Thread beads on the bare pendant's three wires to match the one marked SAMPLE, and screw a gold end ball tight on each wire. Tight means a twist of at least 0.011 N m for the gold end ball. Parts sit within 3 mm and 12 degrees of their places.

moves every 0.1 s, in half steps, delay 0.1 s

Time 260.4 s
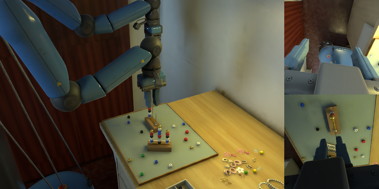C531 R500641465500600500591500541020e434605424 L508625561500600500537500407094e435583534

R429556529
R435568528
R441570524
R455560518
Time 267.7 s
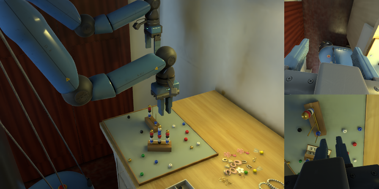C531 R518652463500600500591501541020e446601427 L508625561500600500537500407094e435583534

R538554505
R522532503
R510514500
R502506500
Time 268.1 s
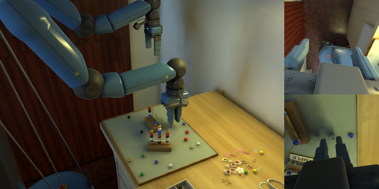C531 R525662465499600500591501541020e454598430 L508625561500600500537500407094e435583534

hold
hold
hold
R500514500
R500526500
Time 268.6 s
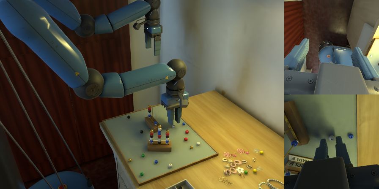C531 R526663465500600500591500541020e454597430 L508625561500600500537500407094e435583534

R500524500
R500516500
R500512500
R500508500
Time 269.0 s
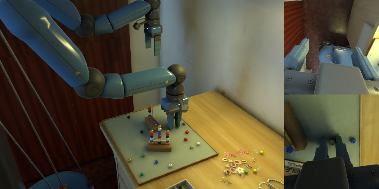C531 R526668465500600500591500541020e454597430 L508625561500600500537500407094e435583534

hold
hold
R500500500500500500488
hold
hold
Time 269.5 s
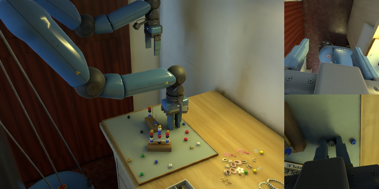C531 R526669465500600500591500541019e455597431 L508625561500600500537500407094e435583534

hold
R498496500
R498482500
R496466500
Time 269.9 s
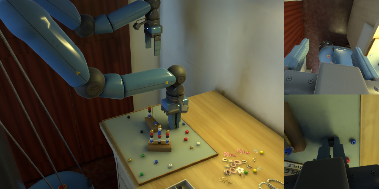C531 R526667465500600500591500541011e454597430 L508625561500600500537500407094e435583534

R484442497
R468426495
R452426492
R442434490
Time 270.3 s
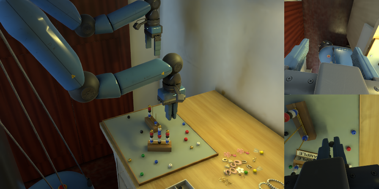C531 R519653464500600500591500541011e448601428 L508625561500600500537500407094e435583534

R444452490
R452470492
R466482495
R478490495
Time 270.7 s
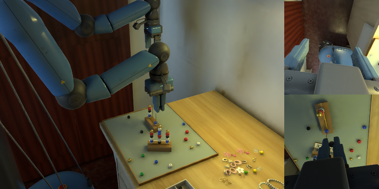C531 R510645462500600500591500541011e441603425 L508625561500600500537500407094e435583534

R488498498
R494500500
hold
R500500500
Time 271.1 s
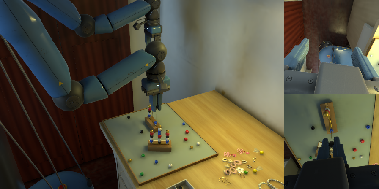C531 R507645462500600500591500541011e439604425 L508625561500600500537500407094e435583534

hold
hold
R500512500
R500524500
R498522498
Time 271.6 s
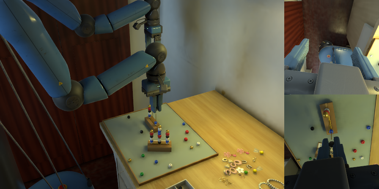C531 R507647462500600500591500541011e439604424 L508625561500600500537500407094e435583534

R498516498
R500518500
R500522500
R500534500
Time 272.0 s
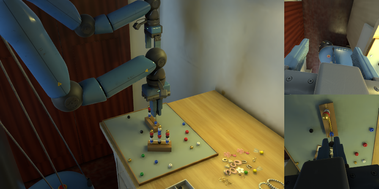C531 R508651462500600500591500541011e438604424 L508625561500600500537500407094e435583534

R500544500
R498532500
R498514500500500498509
hold
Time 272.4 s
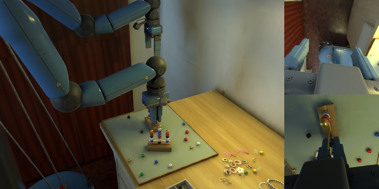C531 R507659461500600500591500541011e437605424 L508625561500600500537500407094e435583534

hold
hold
hold
hold
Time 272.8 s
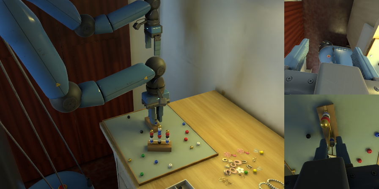C531 R507659462501600500591500541020e437605423 L508625561500600500537500407094e435583534

hold
hold
R500482500
R500464500
R498444498
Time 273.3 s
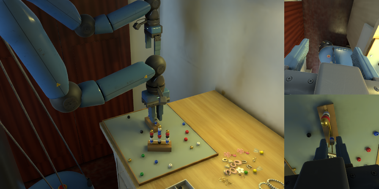C531 R507655462501600500591499541020e437605424 L508625561500600500537500407094e435583534

R490434498
R474460493
R458500488500500502500
R451542484
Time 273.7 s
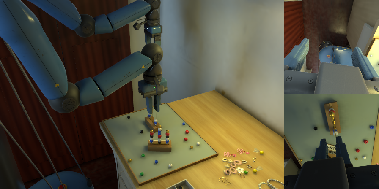C531 R504646460501600500591499541020e436605423 L508626561500600500537500407094e435583534

R451570484
R460570489
R474552493
R486532497
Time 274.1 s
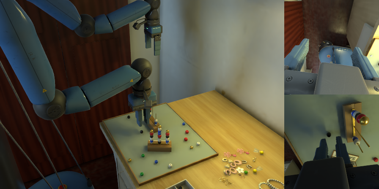C531 R494659458500600500591500541020e426607418 L508625561500600500537500407094e435583534

R494516498
hold
R500500500
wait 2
R500512500
